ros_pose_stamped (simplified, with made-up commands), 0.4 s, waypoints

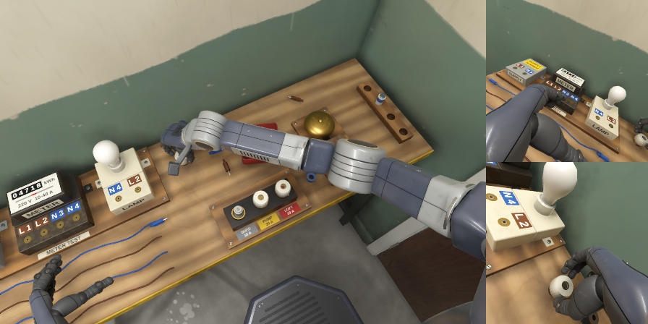R 620 124 42, 0 0 -100, 87 50 0, 40, tips 15 20 124, 24 75 126, 6 75 125, -10 40 66, -21 39 59. L 401 402 171, 56 -60 -57, -73 -69 0, 96, tips 15 12 123, 21 -106 124, 4 -106 125, -13 -107 122, -28 -104 102. Base. Camera 169 142 854, 39 -17 -90, -45 -89 -2
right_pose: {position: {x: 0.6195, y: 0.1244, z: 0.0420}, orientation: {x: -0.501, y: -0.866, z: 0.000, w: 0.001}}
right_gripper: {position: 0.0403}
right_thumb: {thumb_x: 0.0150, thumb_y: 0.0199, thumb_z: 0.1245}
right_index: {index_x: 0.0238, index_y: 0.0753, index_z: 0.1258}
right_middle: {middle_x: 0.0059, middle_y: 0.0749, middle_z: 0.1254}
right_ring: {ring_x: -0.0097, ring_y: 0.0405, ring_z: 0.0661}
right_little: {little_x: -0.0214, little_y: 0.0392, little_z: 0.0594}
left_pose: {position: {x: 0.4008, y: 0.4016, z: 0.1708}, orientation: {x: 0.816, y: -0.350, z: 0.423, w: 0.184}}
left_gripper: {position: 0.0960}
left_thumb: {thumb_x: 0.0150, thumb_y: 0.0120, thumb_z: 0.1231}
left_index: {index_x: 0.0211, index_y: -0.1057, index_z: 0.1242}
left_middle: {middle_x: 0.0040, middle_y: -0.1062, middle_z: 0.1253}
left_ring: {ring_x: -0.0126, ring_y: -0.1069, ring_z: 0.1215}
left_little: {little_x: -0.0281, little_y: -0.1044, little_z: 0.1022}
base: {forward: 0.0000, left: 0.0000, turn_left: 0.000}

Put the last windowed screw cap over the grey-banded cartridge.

right_pose: {position: {x: 0.6192, y: 0.1241, z: 0.0357}, orientation: {x: -0.502, y: -0.865, z: 0.000, w: 0.001}}
right_gripper: {position: 0.0164}
right_thumb: {thumb_x: 0.0162, thumb_y: 0.0390, thumb_z: 0.1198}
right_index: {index_x: 0.0230, index_y: 0.0658, index_z: 0.1238}
right_middle: {middle_x: 0.0059, middle_y: 0.0656, middle_z: 0.1226}
right_ring: {ring_x: -0.0097, ring_y: 0.0405, ring_z: 0.0631}
right_little: {little_x: -0.0214, little_y: 0.0393, little_z: 0.0564}
left_pose: {position: {x: 0.4007, y: 0.4016, z: 0.1709}, orientation: {x: 0.816, y: -0.350, z: 0.423, w: 0.184}}
